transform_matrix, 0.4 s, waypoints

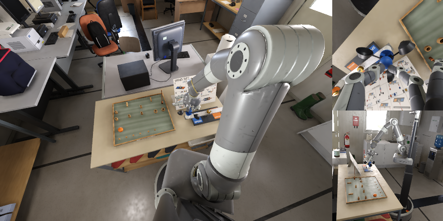R 509 120 222, 16 -4 -99, 21 98 0, 7, tips 0 -19 175, 30 122 160, 0 11 175, -30 124 158. Base. Camera 6 175 924, 52 14 -85, 25 -97 0
matrix: -0.965 0.207 0.162 0.509 0.203 0.978 -0.039 0.120 -0.166 -0.005 -0.986 0.222; gripper: 0.007; thumb: 0.000 -0.019 0.175; index: 0.030 0.122 0.160; middle: 0.000 0.011 0.175; ring: -0.030 0.124 0.158
base: 0.000 0.000 0.000

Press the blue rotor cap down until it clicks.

matrix: -0.965 0.209 0.159 0.508 0.205 0.978 -0.041 0.118 -0.164 -0.007 -0.986 0.228; gripper: 0.000; thumb: 0.000 -0.013 0.173; index: 0.030 0.115 0.166; middle: 0.000 0.005 0.174; ring: -0.030 0.111 0.168
base: 0.000 0.000 -0.001
